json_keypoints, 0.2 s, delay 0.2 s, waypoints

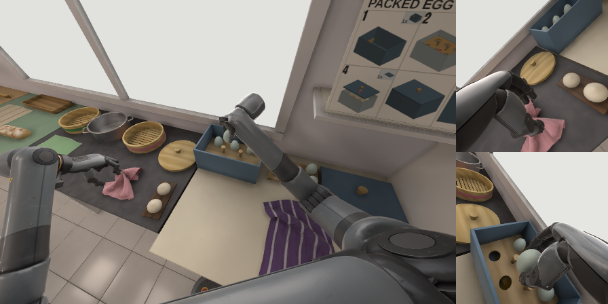R 625 -124 1007, -1 12 -99, 100 7 -1, 42, tips 17 16 124, 26 74 125, 6 75 124, -13 42 57. L 538 368 956, -1 0 -100, -77 64 0, 44, tips 16 -16 124, 26 -77 125, 6 -77 124, -13 -40 67. Base. Camera 128 -16 1456, 66 -14 -74, -20 -98 0
{"right": {"points": [626.6, -138.6, 1126.2, 594.1, -126.2, 1007.3, 655.7, -122.0, 1007.0], "thumb": [17.0, 16.3, 123.5], "index": [26.0, 74.4, 125.0], "middle": [5.6, 74.8, 124.4], "ring": [-13.5, 42.2, 56.9]}, "left": {"points": [538.8, 368.5, 1076.1, 513.8, 388.6, 956.2, 562.6, 347.6, 956.1], "thumb": [16.5, -16.4, 123.5], "index": [26.3, -76.7, 124.7], "middle": [5.6, -76.8, 124.5], "ring": [-13.1, -40.3, 66.5]}, "base": [0.0, 0.0, 0.000]}

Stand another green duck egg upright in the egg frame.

{"right": {"points": [677.2, -64.4, 1108.6, 641.1, -53.8, 992.2, 687.8, -48.2, 987.9], "thumb": [17.9, 29.2, 121.6], "index": [25.1, 66.8, 123.8], "middle": [5.6, 67.3, 122.5], "ring": [-13.3, 41.5, 57.4]}, "left": {"points": [538.8, 369.4, 1076.4, 514.1, 388.7, 956.3, 562.7, 347.8, 956.5], "thumb": [16.3, -16.4, 123.7], "index": [26.0, -76.7, 124.7], "middle": [5.6, -77.2, 125.2], "ring": [-13.3, -40.3, 66.7]}, "base": [0.0, 0.0, 0.001]}
